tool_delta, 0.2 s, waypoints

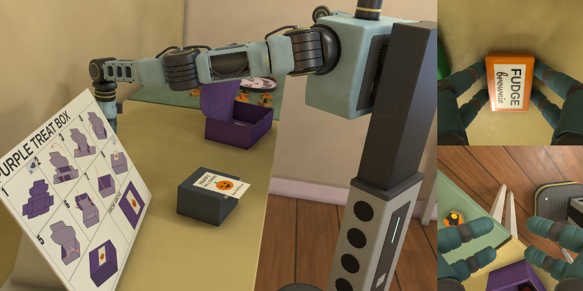R 395 383 1655, 0 100 0, 60 0 -80, 29, tips 19 -23 109, 19 23 109, -19 23 109, -19 -23 109. L -297 539 1206, 0 100 0, -11 0 99, 47, tips 19 31 131, 19 -32 131, -19 -32 131, -19 32 131. Base. Camera 1406, 3 40 92, 100 -8 0

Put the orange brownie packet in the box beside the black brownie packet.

R500500500500500500499t500500499i500500500m500500500r500500500 L500500500500500500484t500499500i500504500m500502499r500496500 B500500500
